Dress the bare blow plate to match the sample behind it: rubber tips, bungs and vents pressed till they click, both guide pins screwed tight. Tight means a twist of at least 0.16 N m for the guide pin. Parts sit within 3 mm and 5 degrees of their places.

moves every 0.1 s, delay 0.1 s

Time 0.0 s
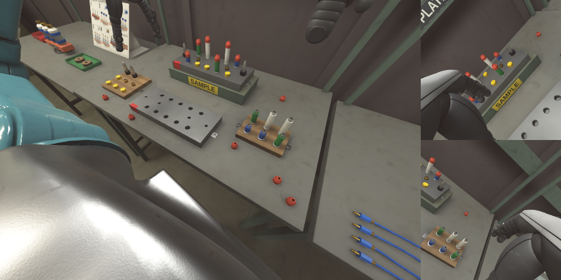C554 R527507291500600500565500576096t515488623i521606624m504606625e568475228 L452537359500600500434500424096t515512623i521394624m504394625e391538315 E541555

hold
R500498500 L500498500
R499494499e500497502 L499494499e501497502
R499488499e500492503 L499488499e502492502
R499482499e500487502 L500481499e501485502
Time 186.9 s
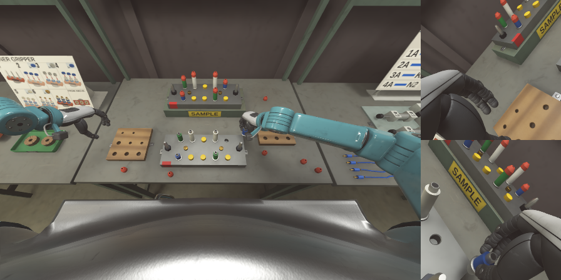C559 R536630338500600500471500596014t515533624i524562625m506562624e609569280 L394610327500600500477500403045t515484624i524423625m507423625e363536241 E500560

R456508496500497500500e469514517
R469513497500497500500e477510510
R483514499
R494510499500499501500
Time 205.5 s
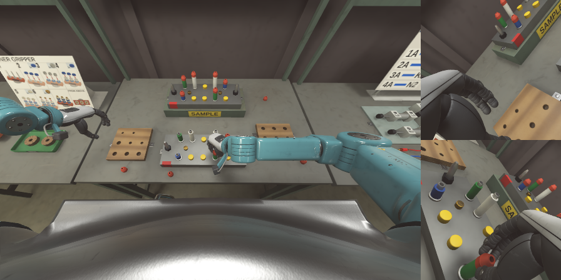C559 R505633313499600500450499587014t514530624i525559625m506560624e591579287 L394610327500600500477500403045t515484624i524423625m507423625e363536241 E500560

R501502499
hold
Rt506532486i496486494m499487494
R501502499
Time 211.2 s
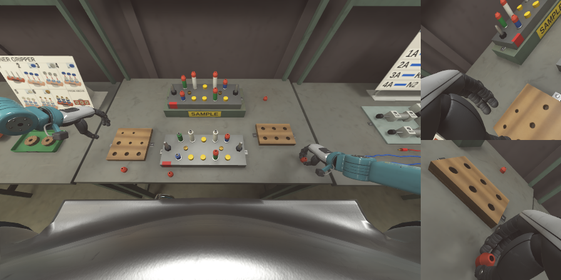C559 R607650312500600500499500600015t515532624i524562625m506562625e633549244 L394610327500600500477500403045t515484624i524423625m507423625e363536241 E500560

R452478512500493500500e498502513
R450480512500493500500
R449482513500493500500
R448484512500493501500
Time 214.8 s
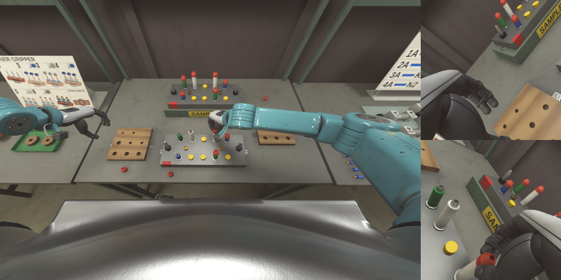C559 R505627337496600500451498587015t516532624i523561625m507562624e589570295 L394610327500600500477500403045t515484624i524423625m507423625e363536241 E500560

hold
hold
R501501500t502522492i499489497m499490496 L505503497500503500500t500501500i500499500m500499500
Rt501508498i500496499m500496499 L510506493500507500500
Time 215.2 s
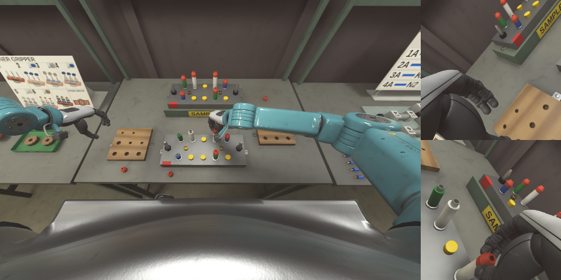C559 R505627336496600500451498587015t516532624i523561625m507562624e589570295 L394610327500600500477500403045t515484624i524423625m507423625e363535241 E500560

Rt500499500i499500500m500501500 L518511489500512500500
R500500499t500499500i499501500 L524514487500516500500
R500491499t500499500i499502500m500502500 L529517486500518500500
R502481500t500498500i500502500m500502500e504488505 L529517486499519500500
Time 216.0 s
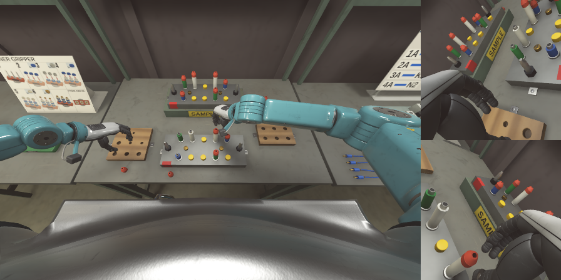C559 R511618336497600500454499589031t516524624i523569625m507570625e595564294 L413622316499600500438499422047t515484624i524422625m507422625e364541244 E500560

R556491500499506500500 L530518486500519500500
R556493500500506499500t500498500i500501500 L530518485500519499500e505516513
R556494500500506499500 L530518485499519499500e506517514
R556495500500506499500 L529517486500519500500e507518514
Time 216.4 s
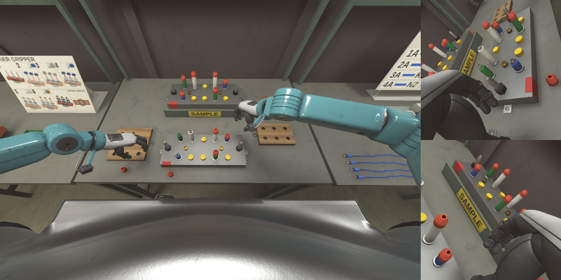C559 R534613336497600500461499592044t515517624i524576625m507576625e612558283 L426629310499600500419500442047t515484624i524422625m507422625e365548248 E500560

R556495499499506499500 L529518485500519500500e508519514
R556495499499506499500 L529517486500519500500
R556495500500506499500 L529517486499519500500
R556496500500506499500 L529518486499519500500
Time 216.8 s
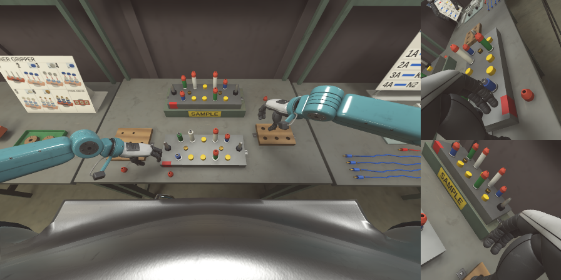C559 R558611336498600499469500595045t515517624i524576625m507576625e624551269 L438636304500600500406500467047t515484624i524422625m507422625e369556254 E500560

R555496500500506499500 L529518486500518500500
R552497500500506499500 L526518487500517500500
R541500500500505499500 L520515490500514500500
R528502500 L513511494500509500500
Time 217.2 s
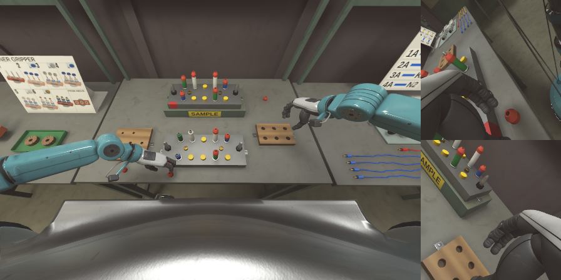C559 R581609335500600500478500597045t515517624i524576625m507576625e631544256 L450644298500600500400500493047t515484624i524422625m507422625e374565261 E500560

R514502500500501500500 L506506497500505500500
hold
hold
L500500500
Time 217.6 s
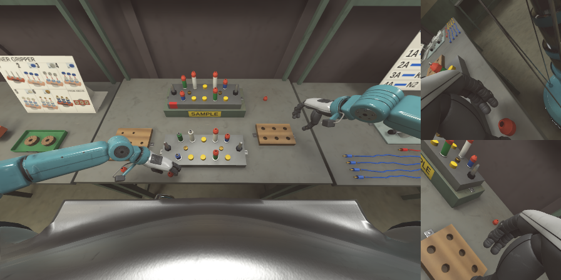C559 R589610335500600500480500598045t515517624i524576625m507576625e632543253 L453647296499600500400499502047t515484624i524422625m507422625e377568263 E500560

hold
L501504500t500494500i500505500m500506500
L501510500500499500500t500489500i500511500m500511500
L501514500t500488500i500512500m500512500
L500514500t500489500i500512500m500512500
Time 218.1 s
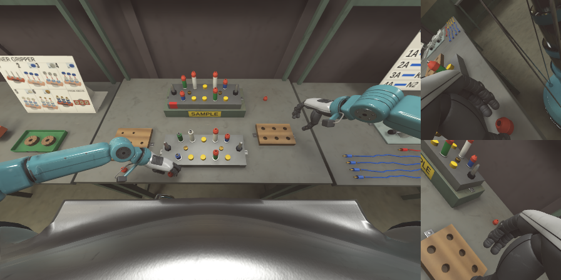C559 R589610335500600500480500598045t515517624i524576625m507576625e632543253 L454650296499600500400499501032t515477624i524430625m507430625e378569263 E500560

L500512500t500492500i500505500m500505500
L500508500t500497500i500504500m500504500
L500504500t500498499m500503499
L500502500t501489496i499506498m499506497
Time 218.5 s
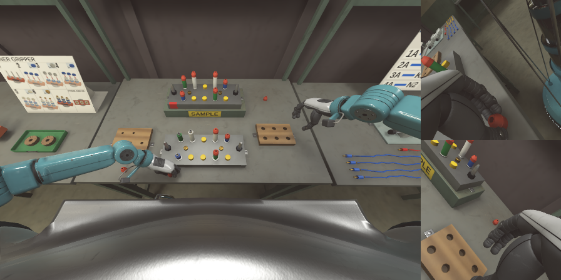C559 R589610335500600500480500598045t515517624i524576625m507576625e632543253 L454654296500600500400500501019t515471625i524437626m507437626e379572263 E500560

Lt502480493i498509497m499510496
Lt502478493i498509497m499510496
Li498510497m500511496
hold
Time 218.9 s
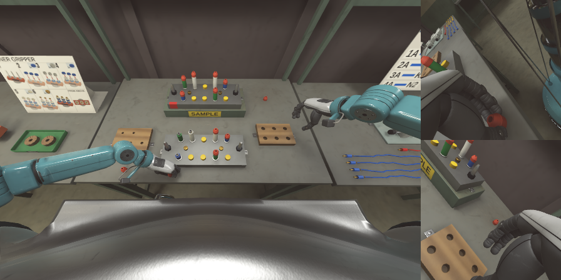C559 R589610335500600500480500598045t515517624i524576625m507576625e632543253 L454654296499600500400499501016t515469624i524439625m506438625e379572263 E500560

hold
hold
L500499500
L500497500
L500495501500498500500t501482494i499508497m499509496
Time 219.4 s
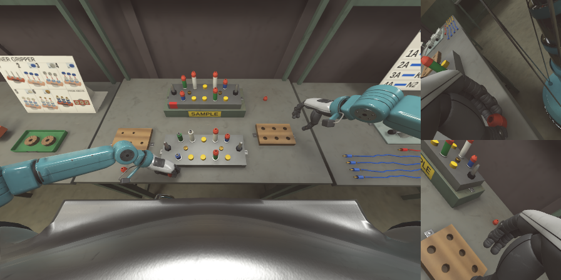C559 R589610335500600500480500598045t515517624i524576625m507576625e632543253 L454654296499600500400499501016t515469624i524439625m506438625e379572263 E500560

L500492501500494500500t501486496i499506498m500508497
L500488500500489500500
L500484500500485500500
L501482501500483500500
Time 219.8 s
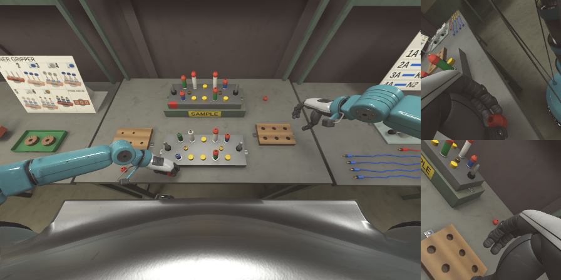C559 R589610335500600500480500598045t515517624i524576625m507576625e632543253 L454651296499600500400499493016t515470624i524439625m507438626e377570261 E500560

L502481502500482499500
L502481503500481499500
L502481503500481500500
L503481505500481500500t501484495m499509496
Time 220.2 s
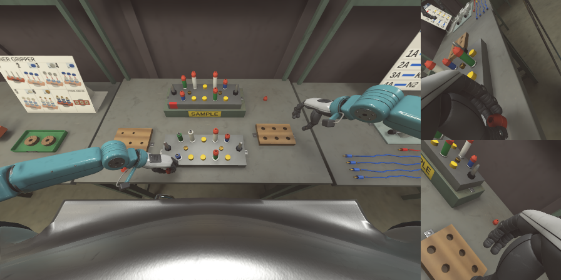C559 R589610335500600500480500598045t515517624i524576625m507576625e632543253 L454643297500600500405500467016t515470624i524439625m507438626e374568257 E500560

L504482507500481500500
L505484509500481500500
L506485511500481500500t501486496m500508497
L507487513500481500500t501484495
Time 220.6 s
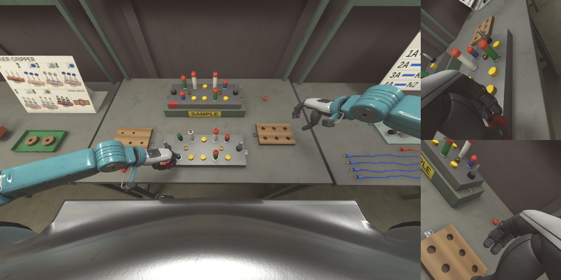C559 R589610335500600500480500598045t515517624i524576625m507576625e632543253 L456635300500600500418500443016t515470624i524439625m506438625e374569254 E500560

L508490515500481500500e510514507
L509492516500481500500
L509494517500481500500t501486496
L509498516500481500500
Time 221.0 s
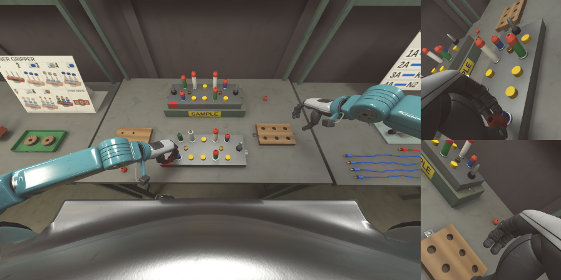C559 R589610335500600500480500598045t515517624i524576625m507576625e632543253 L459630306500600500437500422016t515470624i524439625m507438626e378575256 E500560

L508503516500482500500
L506506512500485500500
L503507507501489500500
L501506502501493501500
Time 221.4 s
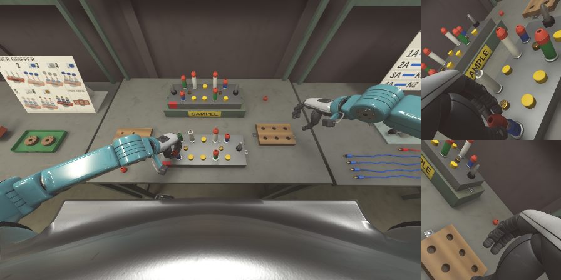C559 R589610335500600500480500598045t515517624i524576625m507576625e632542253 L462631312500600499459499409016t515470624i524439625m507438626e386583259 E500560

hold
L501501500500499500500
hold
L500500500
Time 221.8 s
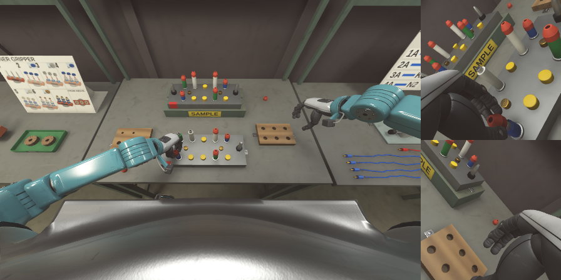C559 R589610335500600500480500598045t515517624i524576625m507576625e632542253 L463633313500600500465500406016t515470624i524439625m507438626e388585258 E500560

L500501500t501483495i498507498m499510496
L501504500500500501500t501479493i498509497m499511495
L501507500500501502500m499512495
L501508500
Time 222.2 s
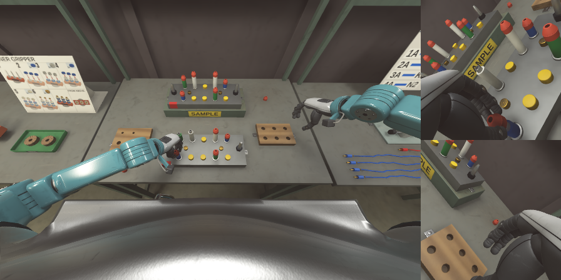C559 R589610335500600500480500598045t515517624i524576625m507576625e632542253 L463634313499600500465500406016t515469624i524439625m506438625e388586258 E500560

L500508500499500501500t502479493i498510497
L500508500i498510496
L500510500t502477491i498511496m500512494
L500511500500500500500t503474490i498512496m500514494
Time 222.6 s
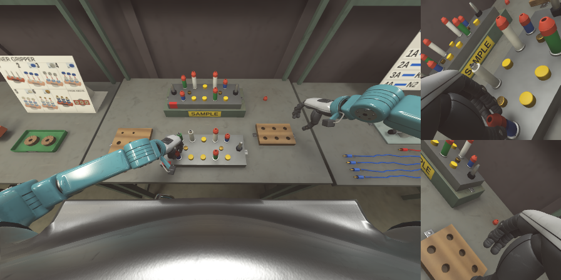C559 R589610335500600500480500598045t515517624i524576625m507576625e632543253 L463636313498600499465499406015t515469624i524440625m505439625e389587258 E500560

L499512499t503471488i498512495m500515493
L499511499t503470487
L499510500
L499504500i497511496
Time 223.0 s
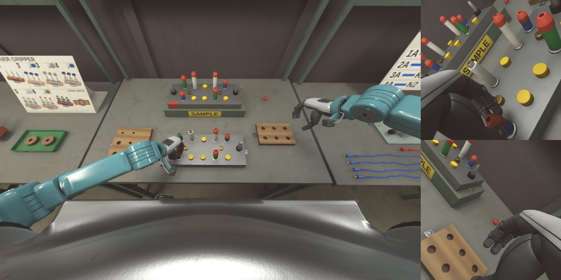C559 R589610335500600500480500598045t515517624i524576625m507576625e632543253 L463638314498600500465499406014t515469624i524441624m506439624e390588257 E500560

L499501499
L499500500
L499501500
hold
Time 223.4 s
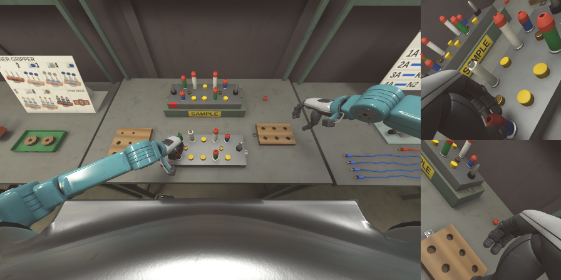C559 R588610335500600500480500598045t515517624i524576625m507576625e632543253 L463638313498600500465499407014t515469624i524440625m506439625e390588257 E500560

hold
Lt501485495i499506498m500508497
L500500500t500501500i500501500m500501500
Li500499500m500499500
L500499499t500501500i500498500m500498500
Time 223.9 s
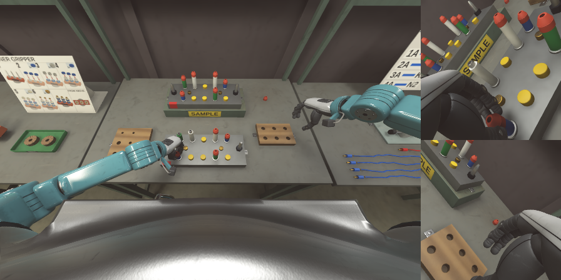C559 R589610335500600500480500598045t515517624i524576625m507576625e632543253 L463638313498600500465499406017t515471624i524440625m506438625e390588257 E500560

L499491499t500501500i500498500m500498500
L498481500500499500500t500502500i500498500m500498500
L493475500500494500500t500507500i499491500m500492500
L486476498500489500500t500512500i500486500m500486500
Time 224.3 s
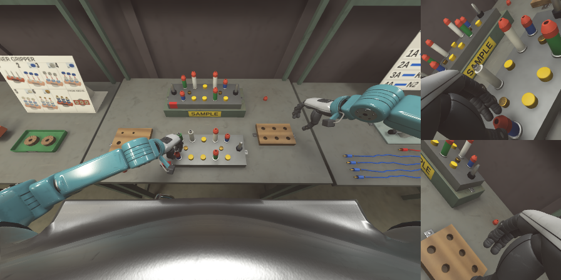C559 R589610335500600500480500598045t515517624i524576625m507576625e632542253 L462633313498600500466499406022t515473624i524437625m506435625e389587258 E500560

L477484495500485500500i500488500
L471493494500482500500i500493500e487491488
L468500494500481500500e486490486
L467503495500481500500
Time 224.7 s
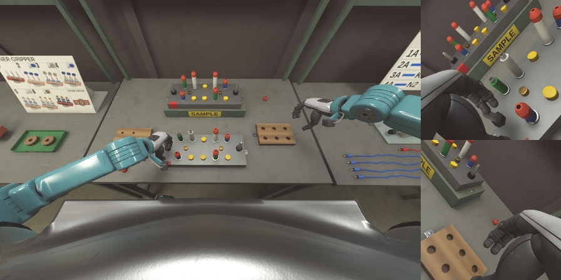C559 R589610335500600500480500598045t515517624i524576625m507576625e632543253 L452627311498600499488499401046t515484624i524423625m506422625e385584255 E500560

L467505495500481500500
L467506494500481500500
L467506494500481500500
L468507494500481500500
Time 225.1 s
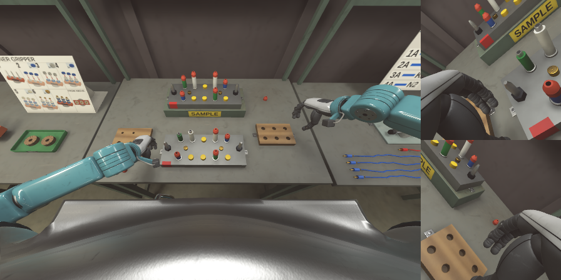C559 R589610335500600500480500598045t515517624i524576625m507576625e632543253 L438629309499600499516499401047t515484624i524423625m506422625e380580248 E500560

L468507494500481501500
L468508494500482501500
L468509494500482500500
L468509494501481500500e493489492
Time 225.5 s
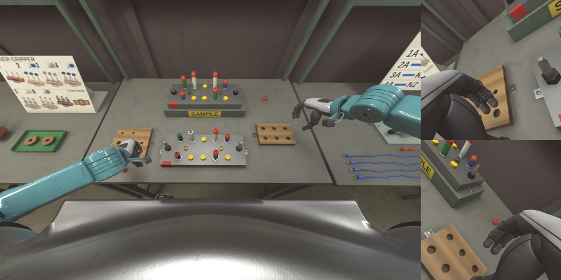C559 R589610335500600500480500598045t515517624i524576625m507576625e632543253 L425632306500600499542499409047t515484624i524423625m506422625e376576243 E500560

L468510494501481500500
L468511494500481500500
L470513494500481500500
L471514495500481501500
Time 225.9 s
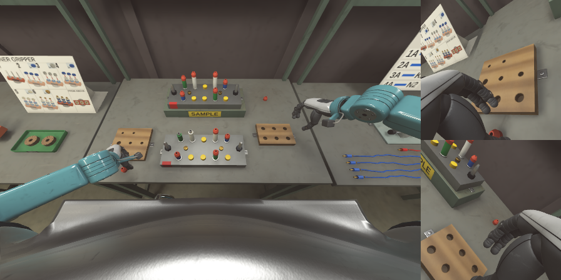C559 R589610335500600500480500598045t515517624i524576625m507576625e632543253 L411637304500600500566499425047t515484624i524423625m506422625e373572239 E500560

L473516495500482501500
L477519496500483500500
L484517498500487500500
L492514498500491500500
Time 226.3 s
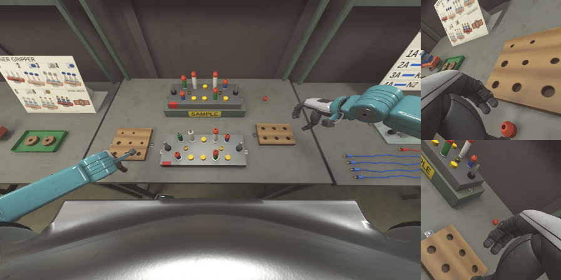C559 R589610335500600500480500598045t515517624i524576625m507576625e632543253 L401644302500600500583499444047t515484624i524423625m506422625e374573237 E500560

L497508499500495501500
hold
hold
hold
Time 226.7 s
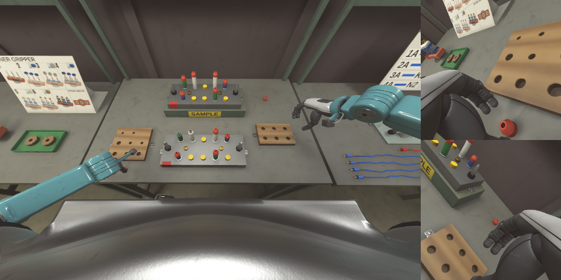C559 R589610335500600500480500598045t515517624i524576625m507576625e632543253 L399647302500600500586500449047t515484624i524423625m506422625e375576237 E500560

L501507500t500494501i500505501m501506500
L501513500t500489501i500510501m501511500
L500515500t500488500i500512500m500512500
L500513500501500500500t500488500i500512500m500512500
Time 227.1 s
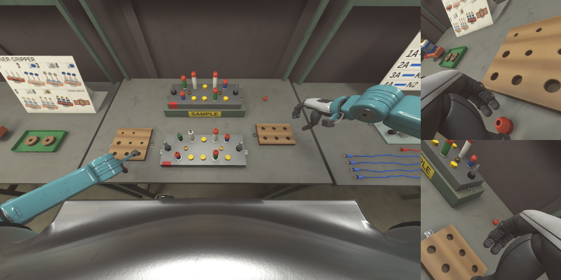C559 R589610335500600500480500598045t515517624i524576625m507576625e632543253 L400650302500600499586500449032t515477625i524430626m507430626e376577236 E500560

L500510500t500495500i500507500m500506500
L500506500t500496500i500505500m500504500
Lt501496499i499503499m500502499
Lt502487496i499506498m499506497
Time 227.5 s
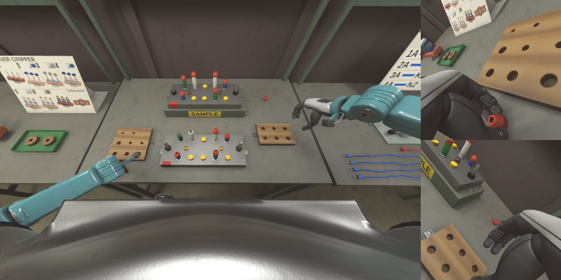C559 R589610335500600500480500598045t515517624i524576625m507576625e632543253 L399654302500600500586501449018t515471625i524438626m507437626e378579236 E500560

Lt502480493i498509497m499509496
Lt502483494i499508497m500508497
Lt501487495i499507497m500506497
Lm500507497
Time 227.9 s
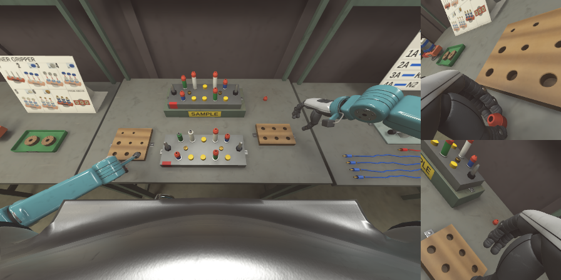C559 R589610335500600500480500598045t515517624i524576625m507576625e632543253 L400654302500600500586500449016t515469624i524439625m506438625e378580236 E500560

hold
Lt501486496m500506498
L500498500
L500495500
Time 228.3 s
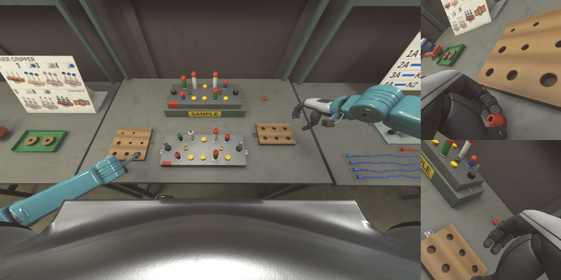C559 R589610335500600500480500598045t515517624i524576625m507576625e632543253 L400654302500600500586500449016t515469624i524439625m507438625e378579236 E500560

L502489501500504500500e493490503
L505482503500508500500
L512476507500513500500
L519473510500517500500
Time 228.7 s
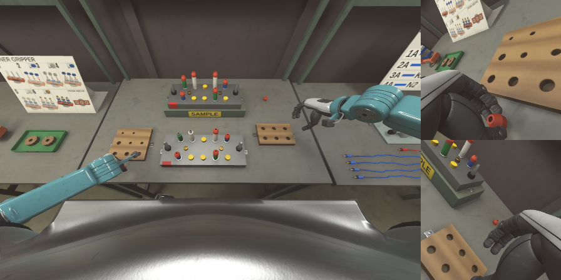C559 R589610335500600500480500598045t515517624i524576625m507576625e632543253 L401648303500600500582501442016t515469624i524439625m507438625e376576237 E500560

L525474513500519500500
L528477516500519500500
L531481518500519500500
L532483518499520500500
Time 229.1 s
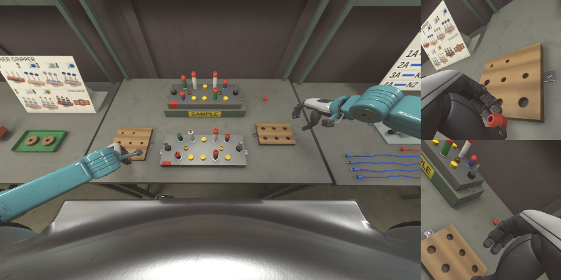C559 R589610335500600500480500598045t515517624i524576625m507576625e632543253 L412638309499600501563501422016t515469624i524439625m507438625e374574240 E500560

L533484518500520499500
L533485518500519499500
L534487518500519500500
L534488519500519500500
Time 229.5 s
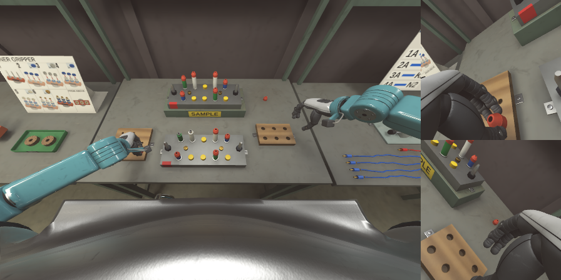C559 R589610335500600500480500598045t515517624i524576625m507576625e632543253 L426631316500600500539500408016t515469624i524439625m507438625e377577246 E500560

L534489518500519499500
L533488519500519499500e510504523
L533489519500519500500e511504525
L534490519500520500500t502485496m499508497e514504525
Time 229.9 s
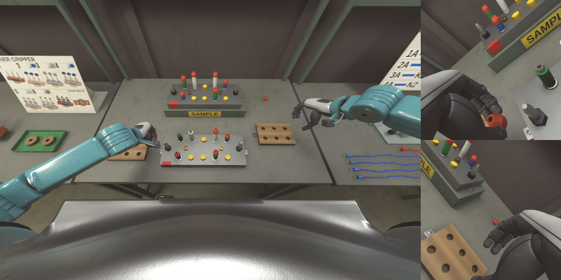C559 R589610335500600500480500598045t515517624i524576625m507576625e632543253 L440626324500600500512500401016t515469624i524439625m507438625e382581255 E500560

L535492519500520500500t502486496m499507497e515504524
L535494519501519499500
L534498519500518499500
L531502517500517500500t502484495i498508498m500508497
